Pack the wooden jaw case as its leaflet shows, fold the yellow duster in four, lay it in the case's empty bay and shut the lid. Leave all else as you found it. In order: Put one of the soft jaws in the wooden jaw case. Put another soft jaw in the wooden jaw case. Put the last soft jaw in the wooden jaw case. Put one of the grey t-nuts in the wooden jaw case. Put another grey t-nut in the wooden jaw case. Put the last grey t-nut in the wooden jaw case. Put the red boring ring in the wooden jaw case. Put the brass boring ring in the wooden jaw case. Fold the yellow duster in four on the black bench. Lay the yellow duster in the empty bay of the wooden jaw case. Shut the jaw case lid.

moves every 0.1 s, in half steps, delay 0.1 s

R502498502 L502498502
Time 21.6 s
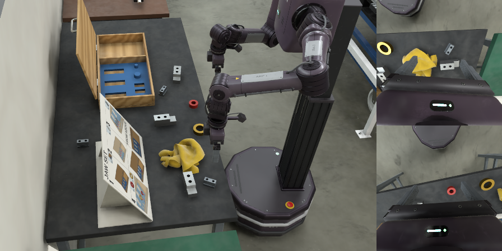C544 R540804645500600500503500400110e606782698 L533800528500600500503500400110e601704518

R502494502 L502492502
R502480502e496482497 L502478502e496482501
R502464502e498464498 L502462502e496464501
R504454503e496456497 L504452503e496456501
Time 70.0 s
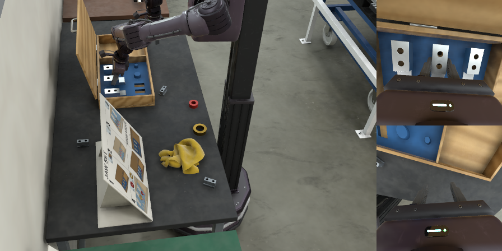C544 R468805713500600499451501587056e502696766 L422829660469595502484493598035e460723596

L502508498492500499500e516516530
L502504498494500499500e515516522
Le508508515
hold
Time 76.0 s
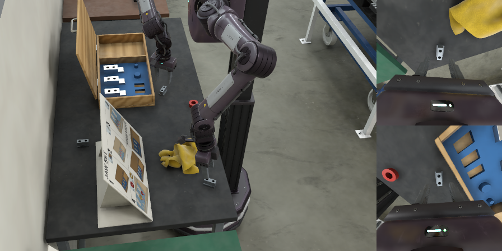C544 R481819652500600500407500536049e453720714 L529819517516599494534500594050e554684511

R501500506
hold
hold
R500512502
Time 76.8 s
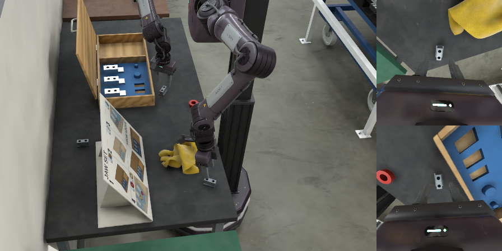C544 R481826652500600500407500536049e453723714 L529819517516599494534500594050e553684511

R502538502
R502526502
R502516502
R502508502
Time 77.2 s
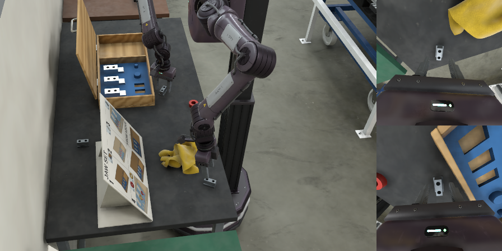C544 R481833652500600500407500536049e455727713 L529819517516599494534500594050e553684511

R502502502
hold
R502498502500500500460
R502500502500500500460
R502500500500500500460
R502500502500500500460
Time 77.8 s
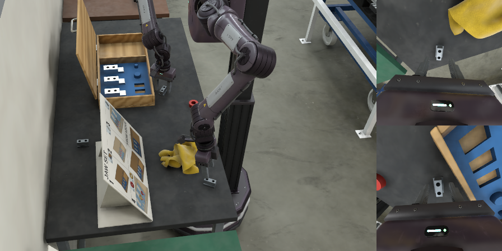C544 R481834652500600500407500536044e455727713 L529819517516599494534500594050e553684511

R502498502498500500470
hold
hold
hold
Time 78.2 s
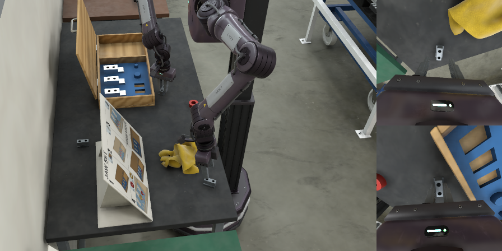C544 R481834652501600500407501536016e455727713 L529819517516599494534500594050e553684511

hold
hold
R502482502
R502460502e488478498
R500432502
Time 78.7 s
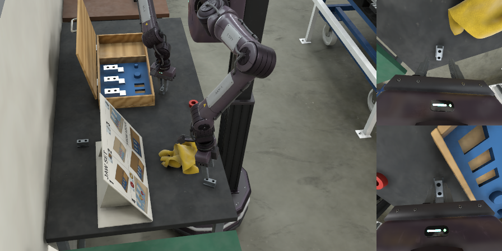C544 R481831652501600499407501536016e455726713 L529819517516599494534500594050e553684511

R498412502500502500500
R485418506502520500500
R468440510502538500500
R454468512500550500500
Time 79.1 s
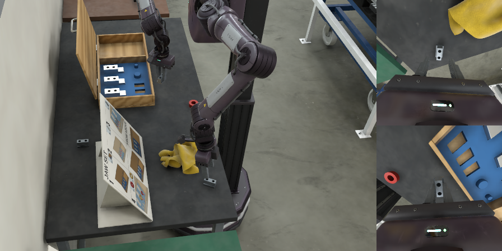C544 R478815652500600500411500546016e452718716 L529819517516599494534500594050e554685511

R446490515500558500500
R446500515500562500500
R446500515500560500500
R448498513500556500500
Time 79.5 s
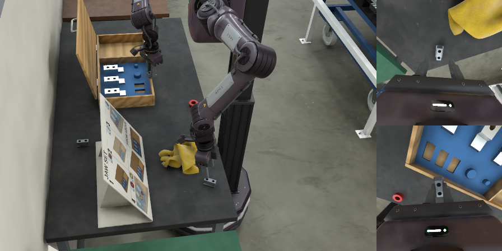C544 R466813655501600500440500580016e454716722 L529819518516598494534500594050e554685511

R450498511500554502500
R456506512500550502500
R462518511500542500500
R477532509500526500500
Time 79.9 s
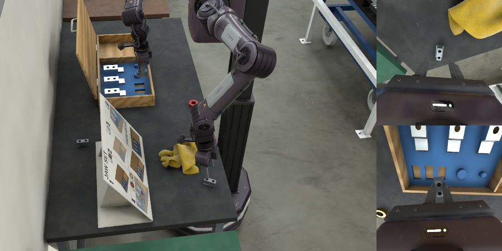C544 R455814657500600500476500597016e455716726 L529819517516599494534500594050e554685511

R491544505500510502500
R500542502500502502500
R502532500e499510490
R502520500
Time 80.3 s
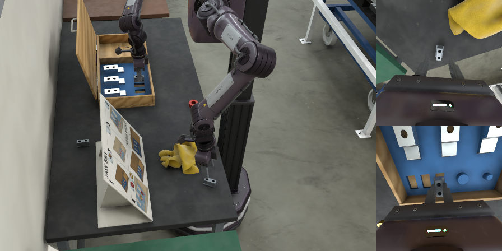C544 R453823658500600500484500599016e457720725 L529819517516599494534500594050e554685511

R502512502
hold
R502500502
hold
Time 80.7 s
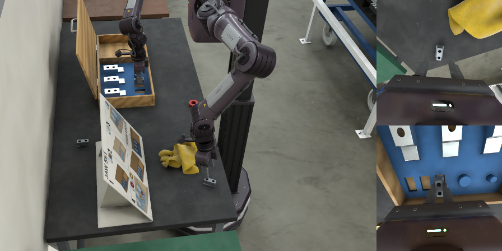C544 R453826658500600500484500599016e457721724 L529819517516598494534500594050e554684511

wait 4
R501500504496502497500
R503502506491502493500
R503502508487500490500
R503502508485500488500
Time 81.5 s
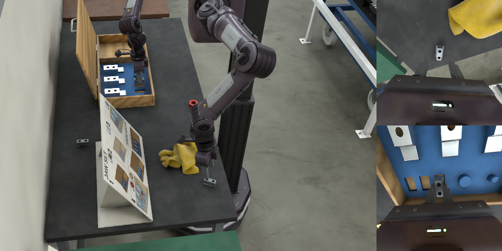C544 R453826658503600497485503599016e458721726 L529819517516599494534500594050e554684511

R501504504484500488500
R500506502485500490500
R502508502491500495500
R502508502
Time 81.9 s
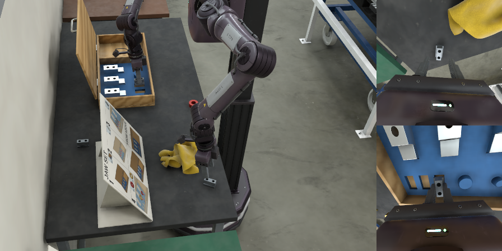C544 R453827659510599487485515598016e461721731 L529819518516599494534500594050e554684511

R500504502
R498500502499502504500
R500502502498502514500
R503502505498502518500
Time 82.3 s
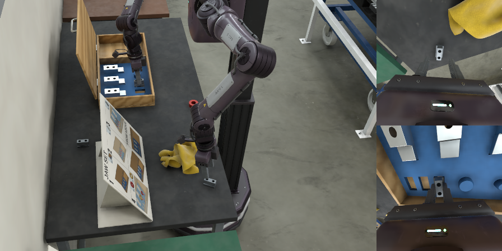C544 R452829659511598484486517597016e461721732 L529819517516599494534500594050e554684511

R503500506
R503500505504500503500
R502504502512500502500
R502506500520500503500
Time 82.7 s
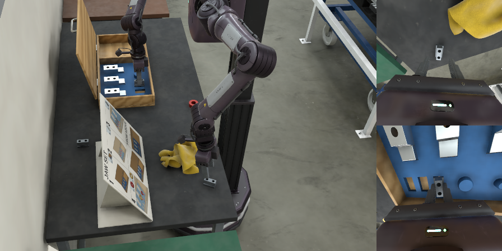C544 R453829659503599484485516598016e463722734 L529819518516599494534500594050e554684511

R502506500520500503500
R502508500514500502500
R504508501510500501500
hold
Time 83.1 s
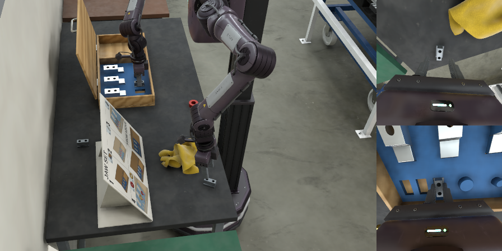C544 R453831659501600497485503599016e459724725 L529819517516599494534500594050e554684511

L504498503
hold
R502500502500500500500
hold
L504508501
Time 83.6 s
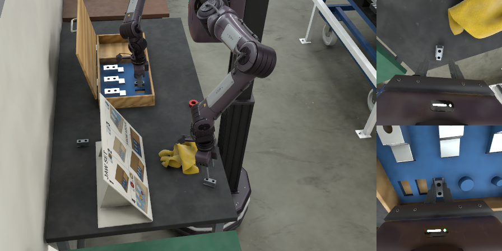C544 R453832659500600500485500599016e458724724 L529819517516599494534500594050e554684511

L506520499
L508532497e461516487
L509542495e444520482
L508544497e446524485
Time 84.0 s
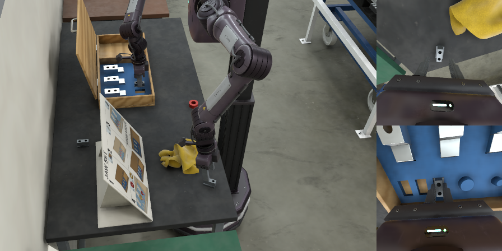C544 R453832659500600500485500599016e458725724 L530823517516598494534500594050e549686509

L508540499e457528490
L508528501e468524496
L506516501e480514497
L504508503e488506498
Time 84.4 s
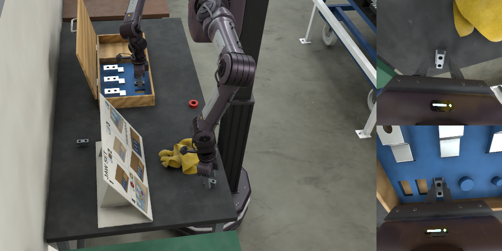C544 R453832659500600500485500599016e458724724 L532832516516598494534500594050e539691507

hold
hold
R502502502500500500510 L502498502500500500460
R502502502500500500509 L502498502500500500460
L502498502498500500460
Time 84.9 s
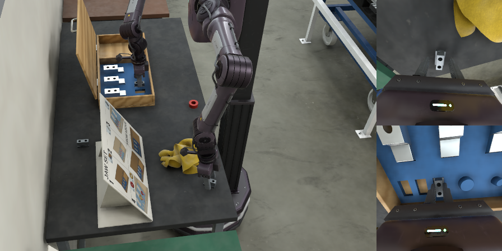C544 R453832659500600500485500599016e458724723 L532834516516599494534500594050e538692507

hold
L500498502500500500466
hold
L502498500
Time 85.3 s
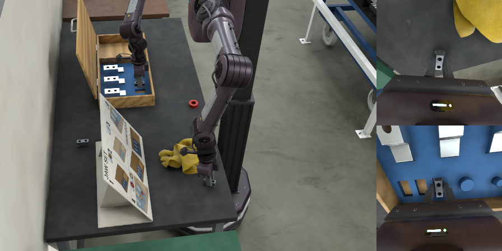C544 R453832659500600500485500599025e458724723 L532834516516598494534500594017e538692507

hold
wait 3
R502482500 L502482502
R502460500 L502462502
R502430502 L502436502
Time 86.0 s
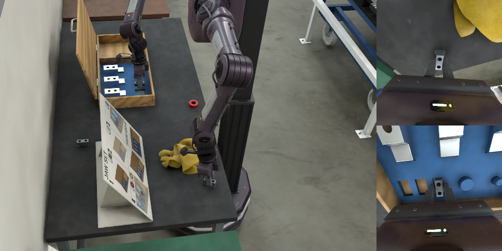C544 R453831659501600500485500599025e458724724 L532832516516598494534500594016e539691507

R503408508500500500531 L499414508
R502414531 L486416530500496502500
R503432555500500500500e515454554 L470436557500494500500
R502452563e523460556 L455464577500492500500
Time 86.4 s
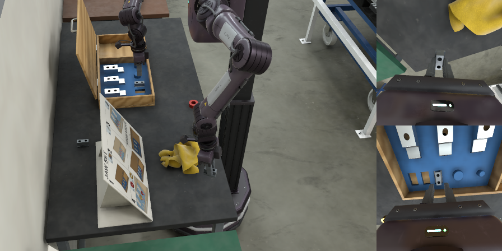C544 R453813661500600500485500599031e458716730 L531816519516599494533501594016e551680511

R500468557e526470548 L448488586500490500500
R501480540 L446500590500490500500
R501490522 L446500590500490500500
R503496510 L447500590500488500500
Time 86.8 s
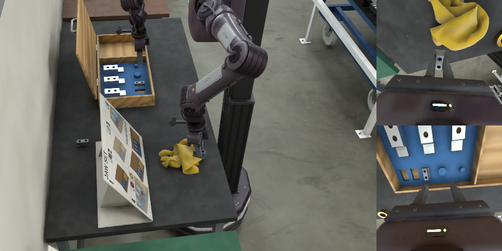C544 R453805673500600500485500599056e463709741 L519812537516599495526501596016e545685508

L447498590500488500500
L447498590500490500500
L447498592500490500500
L447498592500488500500
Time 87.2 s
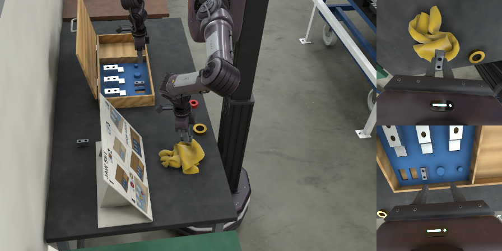C544 R453805674500600500485500599056e464708742 L507812556517599496518501598016e526700506

L447498592500488500500e389560533
L447498592500488500500e389554546
L447498590500490500500e396548555
L447498592500490500500e397534563
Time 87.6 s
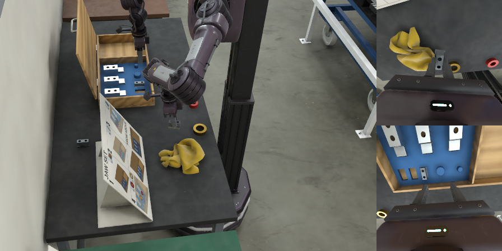C544 R453805674500600500485500599056e464709742 L495812576517599498510501600016e502713513

L447498592500488500500e393512572
L447498590500488500500e392490580
L446498588500490500500e406488582
L446496590500490500500e422490584
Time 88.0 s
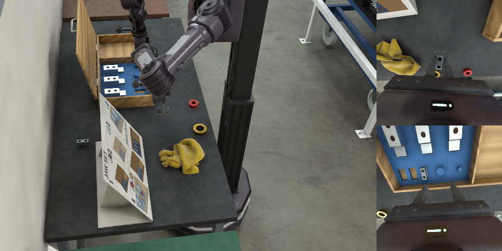C544 R453805674500600500485500599056e464708742 L482812596518598499501501600016e479717529

L447498590502488502500e436492586
L448498588502488502500e448496584
L448498586500490500500
L451496582500490500500
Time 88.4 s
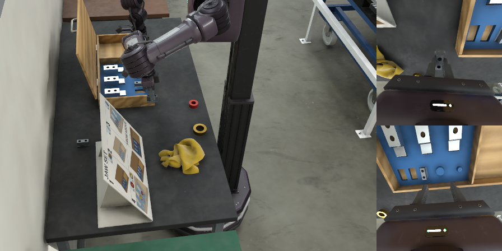C544 R453805675500600500485500599056e464709742 L470812616517599500493501600016e464715548

L453500576502490500500
L461508565502492502500
L469518550500494502500
L482532530
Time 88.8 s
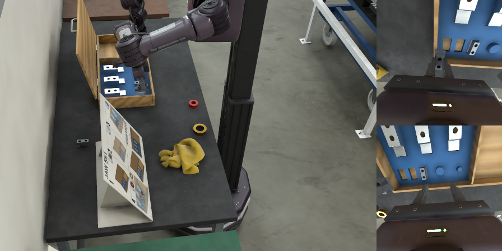C544 R453805675500600500485500599056e464709742 L459813633517598502486501599016e459718564

L494542511
L502538500
L503530496
L502520498
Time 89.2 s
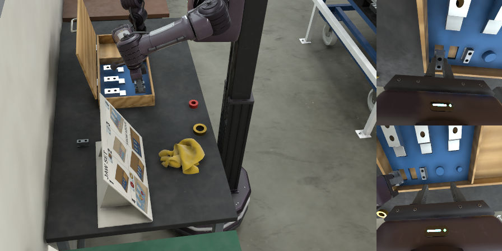C544 R453805675500600500485500599056e464709742 L457821637517598502485501599016e459722571

L502510498
L500502498500498500500
L502500498
hold
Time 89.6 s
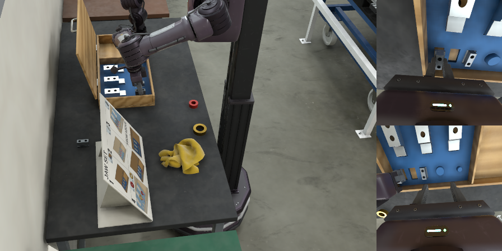C544 R453805675500600500485500599056e464709742 L456825637517598502484501599016e460723572

hold
hold
hold
R503498496 L503496496
L503496494
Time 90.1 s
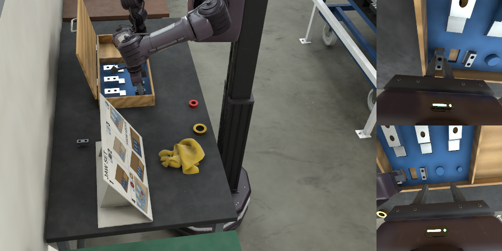C544 R453805675500600500485500599056e464709742 L457825637517598502484501599016e460723572

R503498496
hold
hold
R502498498
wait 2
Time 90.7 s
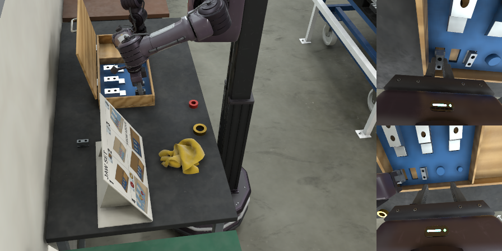C544 R453805674500600500485500599056e464709742 L457825637517598502484501599016e460723571

L502500498496500497500
L504504499489502490500
L508506501485502488500
L506506503485500488500
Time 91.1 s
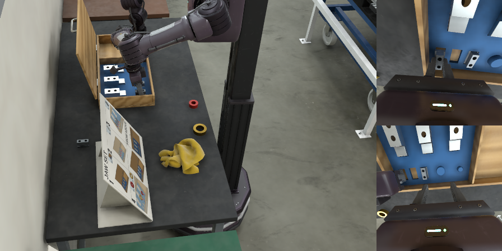C544 R453805674500600500485500599056e464709742 L457826637522598497485507599016e459724575

L504506501485500490500e498496558
L502506498491500493500
L501506496496500497500
L501506496
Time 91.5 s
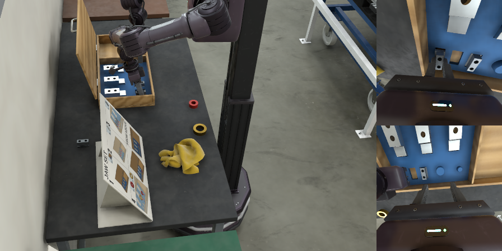C544 R453805674500600500485500599056e464709742 L457827637529595488485516598016e459724586

L499502496500500502500
L500500498499500508500
L502500500498500518500
L504500501498502516500
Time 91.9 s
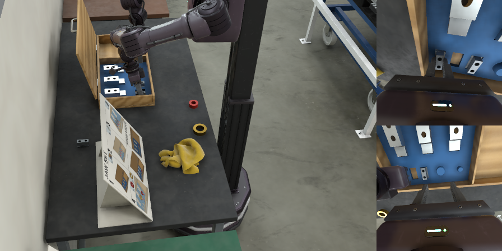C544 R453805674500600500485500599056e464709742 L457829637524596487485517597016e459724586

L504500503
L502502500508500501500
L502504498518500502500
L504506499522500503500
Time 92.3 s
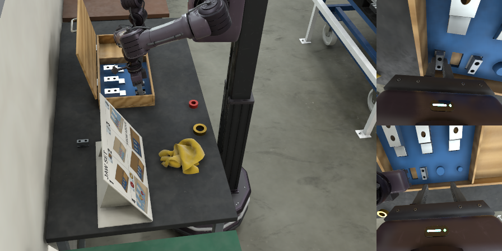C544 R453805674500600500485500599056e464709742 L457829637519598490484513598016e459724584

L504506499518500502500
L503506496512500502500
L503506496508500501500
hold
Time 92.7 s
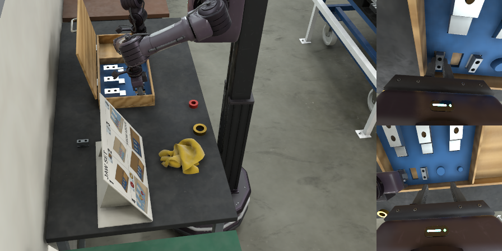C544 R453805674500600500485500599056e464709742 L457831637517598502484501599016e460725574

hold
L502502498500500500510
L502502498500500500509
hold
